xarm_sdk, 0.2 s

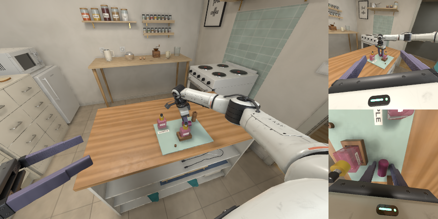R 576 -393 826, -8 -24 -97, 95 -31 0, 53. L 402 98 1085, 33 -94 -10, -89 -35 29, 128. Camera 149 -36 1354, 72 -33 -60, -42 -91 0
right.set_servo_cartesian([575.5, -392.6, 825.8, -180.0, 14.9, 72.2])
right.set_gripper_position(352)
left.set_servo_cartesian([401.7, 98.4, 1085.0, 109.6, -72.0, 0.6])
left.set_gripper_position(850)

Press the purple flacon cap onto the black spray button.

right.set_gripper_position(86)
left.set_servo_cartesian([401.6, 98.3, 1085.0, 109.6, -72.0, 0.6])
